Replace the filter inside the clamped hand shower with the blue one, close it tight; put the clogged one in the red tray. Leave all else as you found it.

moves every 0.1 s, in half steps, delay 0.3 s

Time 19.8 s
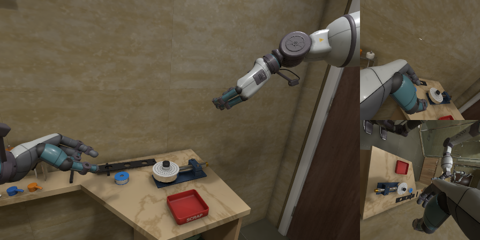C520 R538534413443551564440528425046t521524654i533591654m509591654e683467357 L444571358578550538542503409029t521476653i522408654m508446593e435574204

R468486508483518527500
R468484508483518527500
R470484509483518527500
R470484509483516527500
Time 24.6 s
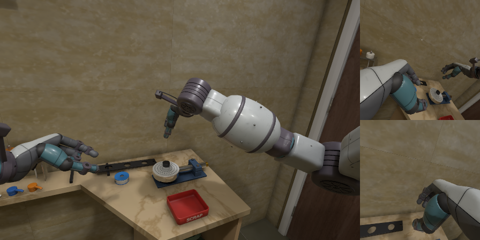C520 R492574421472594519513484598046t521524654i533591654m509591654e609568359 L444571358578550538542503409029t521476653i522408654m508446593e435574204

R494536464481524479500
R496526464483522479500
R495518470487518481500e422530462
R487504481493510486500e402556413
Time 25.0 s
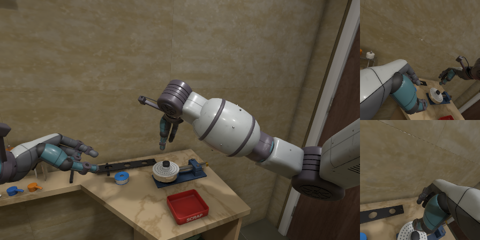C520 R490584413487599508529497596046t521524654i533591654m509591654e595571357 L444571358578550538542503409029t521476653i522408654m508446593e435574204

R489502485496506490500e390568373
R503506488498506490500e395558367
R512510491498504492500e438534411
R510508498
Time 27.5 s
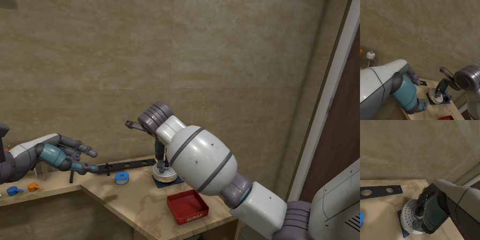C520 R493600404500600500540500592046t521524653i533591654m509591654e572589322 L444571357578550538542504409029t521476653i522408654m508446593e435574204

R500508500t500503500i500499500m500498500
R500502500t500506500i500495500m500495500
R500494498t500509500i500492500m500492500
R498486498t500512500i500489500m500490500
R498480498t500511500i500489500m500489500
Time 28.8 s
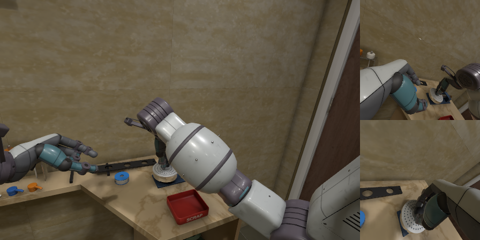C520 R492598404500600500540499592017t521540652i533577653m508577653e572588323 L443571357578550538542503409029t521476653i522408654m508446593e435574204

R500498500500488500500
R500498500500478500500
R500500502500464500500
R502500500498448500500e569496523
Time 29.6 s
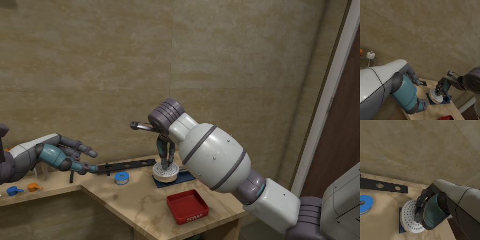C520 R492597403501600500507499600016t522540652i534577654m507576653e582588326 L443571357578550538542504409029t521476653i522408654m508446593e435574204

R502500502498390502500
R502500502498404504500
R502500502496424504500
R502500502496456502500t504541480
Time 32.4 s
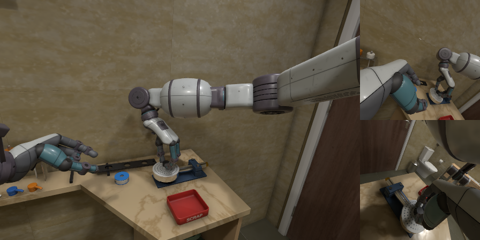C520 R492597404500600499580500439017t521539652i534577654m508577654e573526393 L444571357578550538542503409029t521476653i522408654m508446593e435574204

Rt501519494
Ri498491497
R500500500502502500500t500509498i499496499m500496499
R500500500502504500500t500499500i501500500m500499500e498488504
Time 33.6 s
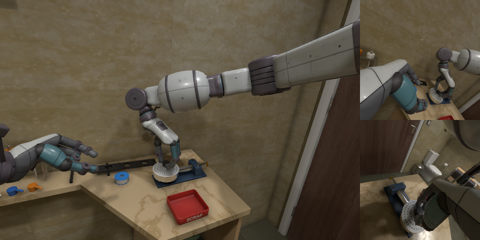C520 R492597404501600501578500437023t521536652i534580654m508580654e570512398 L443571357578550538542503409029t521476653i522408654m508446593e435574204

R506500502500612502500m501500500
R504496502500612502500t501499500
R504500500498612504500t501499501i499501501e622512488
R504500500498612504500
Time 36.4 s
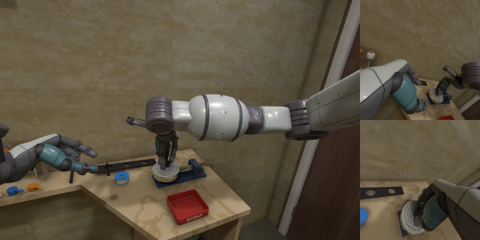C520 R492597404499600500538500592031t521532653i533584655m509584654e598542385 L443571357578550538542503409029t521476653i522408654m508446593e435574204

hold
hold
hold
hold
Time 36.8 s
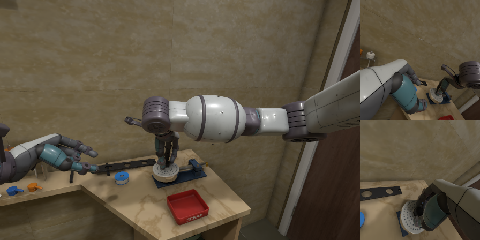C520 R492597404500600500540500591031t521532653i533584655m509584654e596543384 L444571357578550538542503409029t521476653i522408654m508446593e435574204

Rt500501500i500498500
R500502500500498500500t500505500i500495500m500497500
R500502500500496500500t500506500i500494500m500495500
R500500500500496500500i500494500
R500500500500496500500t500505500i500494500m500495500
R500500500500494500500t500501499i500498499m500499500
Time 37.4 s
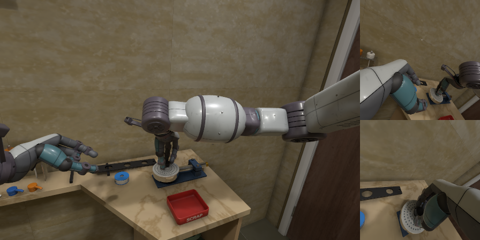C520 R492597404500600500539500592027t522535653i533581655m509582654e596543384 L444571357578550538542503409029t521476653i522408654m508446593e435574204

R500500500500490500500t501510497i499495498m500496498
R500500500500474500500t501518494i499491497m499493497
R500498500500452500500t502524492i498488496m499490496e549468514
R502498500500424500500
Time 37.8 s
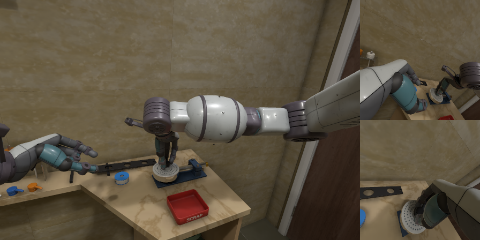C520 R492597404500600500537500593021t522537654i534578655m509579655e597543384 L444571357578550538542503409029t521476653i522408654m508446593e435574204

R502498502498402502500m500490496e601434517
R504498502498390502500
R504498502498390502500e597426511
R502498502498400502500
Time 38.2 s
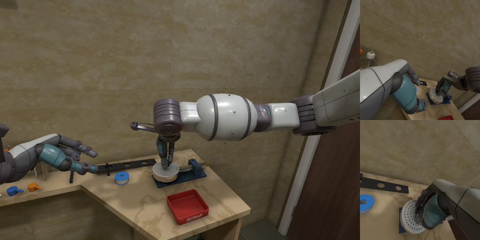C520 R492598403501600501493499600018t521539653i533577654m508578654e611533387 L443571357578550538542503409029t521476653i522408654m508446593e435574204

R502498504498410502500
R502498504496418502500e533440510
R502498504496428502500
R502498504498436502500
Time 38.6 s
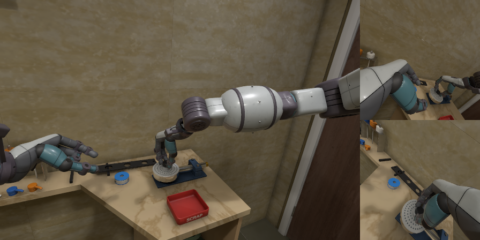C520 R492598403501600501426500567018t522539653i533577654m509578654e627520390 L444571357578550538542503409029t521476653i522408654m508446593e435574204

R500498504498438502500e489450521
R500498504498442502500
R500498504498446500500
R500498504498446500500e473486513
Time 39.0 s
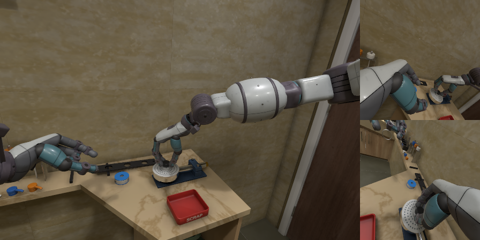C520 R493597403501600501403500526018t522539653i534577654m509578654e628512392 L444571357578550538542503409029t521476653i522408654m508446593e435574204

R498498506498446500500
R498498506498442500500e463502512
R498498504498436500500
R498498504500432498500
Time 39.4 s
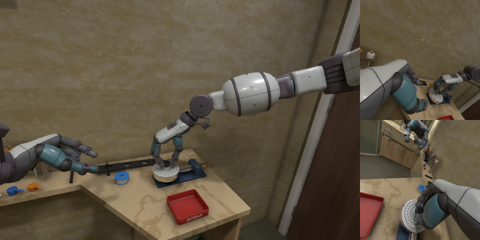C520 R493597404500600500402500479018t522539653i534577654m509578654e622506396 L444571357578550538542503409029t521476653i522408654m508446593e435574204

R498498504500420498500e426514512
R498498504500404498500
R496498502500394498500t501521493i498487496e387506516
R496500502500390498500
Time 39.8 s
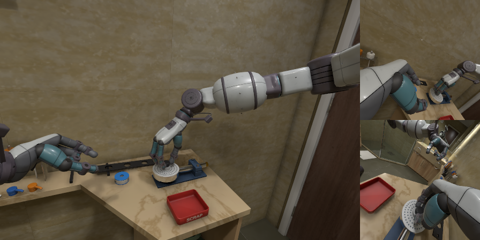C520 R493597404499600500419500442018t522540653i534578655m509578654e615508397 L444571357578550538542503409029t521476653i522408654m508446593e435574204

R496498500500388496500e378494508
R496498500500388496500
R496498500502388496500e394482499
R496498498502388496500
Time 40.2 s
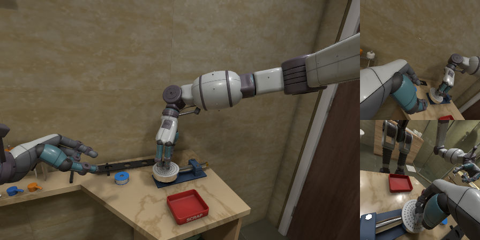C520 R492598404498600500491500400018t522540652i534578655m509578654e588509400 L444571357578550538542503409029t521476653i522408654m508446593e435574204

R496498498502398496500e428476498
R498498498502414496500
R498498498502440498500
R498498500502470498500
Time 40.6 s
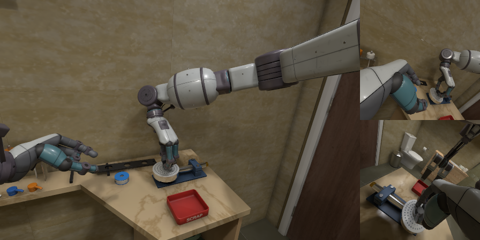C520 R492598404499600499566500425018t522540653i534577655m509578654e570506400 L443571357578550538542503409029t521476653i522408654m508446593e435574204

R500498500
hold
hold
hold
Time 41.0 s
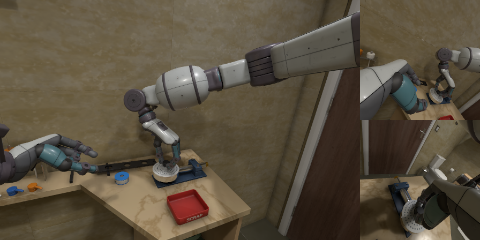C520 R492597404500600500588500453018t522540653i534577655m509578654e567504400 L444571357578550538542503409029t521476653i522408654m508446593e435574204

hold
R500496500
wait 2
R502496500500502500500t501516495i498491497m500492497
R502498500500504500500t500505499i499497499m500497499
R500498500500504500500t500499500i500501500m500501500
R500498500500508500500
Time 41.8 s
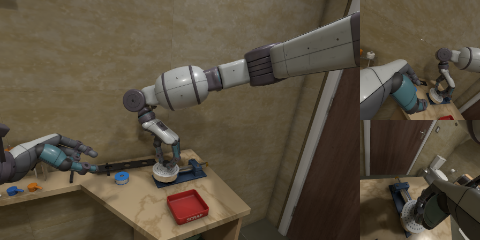C520 R492597404501600500589500453018t522540653i534577655m509578654e567504400 L443571357578550538542503409029t521476653i522408654m508446593e435574204

R500498500500522500500i500501500m500501500e506500502
R502500500500542500500t501500500i500501500
R502500502500572500500t501498500i500503500m500503500
R502500502498598502500t501495500i500505500m500505500e558520501
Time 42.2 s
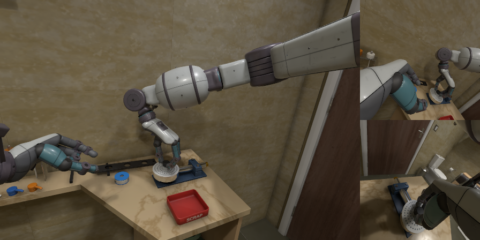C520 R492597404501600500586500448022t521537653i534579655m509580654e568504400 L444571357578550538542503409029t521476653i522408654m508446593e435574204

R504500502498610502500t500494500i500505500m500504500
R504498502500612502500t500496500i500502500m500501500e596514501
R504502500500612502500
R502498502500612504500e618504496
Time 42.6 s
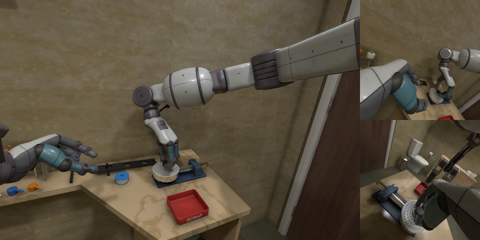C520 R492597404501600500543500410029t522534653i534583655m509584655e578508400 L443571357578550538542503409029t521476653i522408654m508446593e435574204

R504498500498612504500
R504498500500610504500e619490486
R502500498500598504500e602478489
R500496498500586506500e574450498
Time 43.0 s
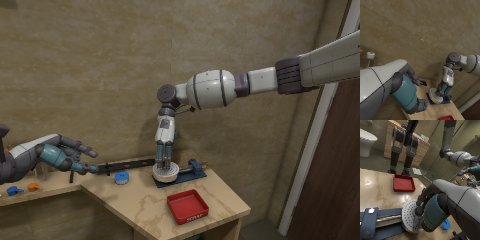C520 R492597405502600501472501404032t522532653i534584655m509584654e595509400 L444571357578550538542503409029t521476653i522408654m508446593e435574204

R500500496500576504500e548428506
R500496500502560504500e528430507
R502500498500546504500
R502502496500542502500e514468501
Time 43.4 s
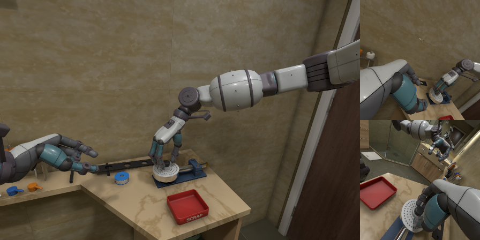C520 R493597404501600500411501454032t522532653i534584655m509584654e617499399 L444571357578550538542503409029t521476653i522408654m508446593e435574204

R502500498500542502500e504464504
R500496498500540502500
R500500496500540500500
R500500496500544500500
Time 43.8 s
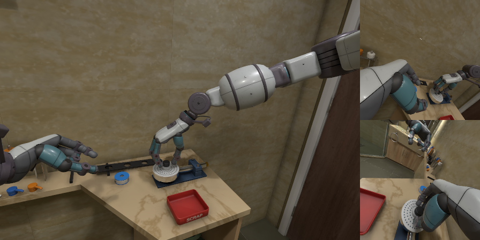C520 R493597404500600500401500489032t522532653i534584655m509584654e619490400 L444571357578550538542503409029t521476653i522408654m508446593e435574204

R500498498502546500500
R500500500502546500500e515538489
R500500500502548500500
R498500500502560500500
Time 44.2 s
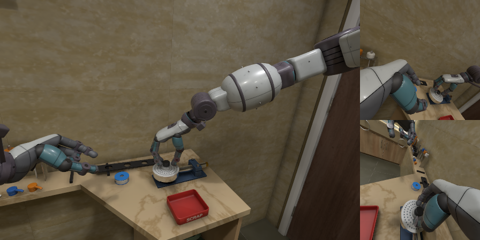C520 R493597404500600499401500516032t522532653i534584655m509584654e622492399 L443571357578550538542503409029t521476653i522408654m508446593e435574204

R498502498502576500500e486554493
R498500498502588502500
R498500500502600500500e438558501
R498502498502608498500
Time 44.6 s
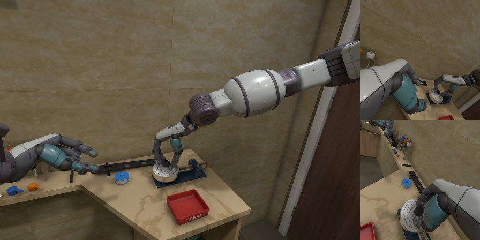C520 R493597404500600500419500558032t522532653i534584655m509584654e622504396 L444571357578550538542503409029t521476653i522408654m508446593e435574204

R496502498502612498500e396560501
R498504498502606496500
R498500498502592496500e405550491
R500502496500568496500
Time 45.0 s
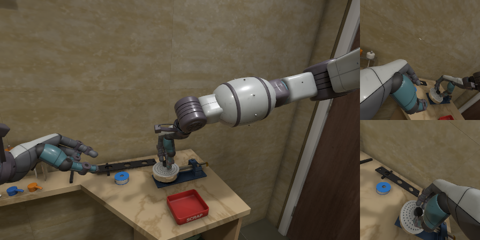C520 R492596404499600500470500596032t522532653i534584655m509584654e613514396 L444571357578550538542503409029t521476653i522408654m508446593e435574204

R500500496500534496500
hold
hold
R500502500500500498500
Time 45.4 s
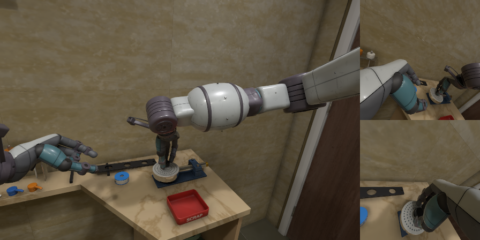C520 R492596404498600500539500592032t522532653i534584655m509584654e594525394 L443571357578550538542503409029t521476653i522408654m508446593e435574204

Rt500503500i500497500m500497500
R500502498500498500500t500506500i500494500m500495500
R500502498500496500500t499509500m500495500
R500500500500494500500t499504500i500494500m500495500
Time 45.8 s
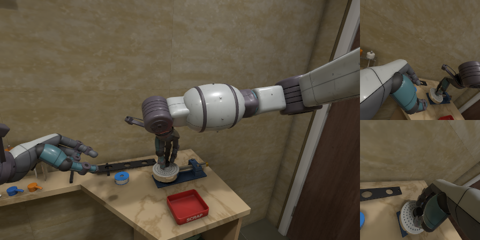C520 R492597404500600501540500592032t522532653i534584655m509584654e593525394 L444571357578550538542503409029t521476653i522408654m508446593e435574204

R500500500t500498500i500499500m500499500
R500500500500496500500t501505498i499496498m500497498
R500500500500486500500t502515496i498492498m500493497
R500500500500468500500t502523493i498488496m499490495e528478509
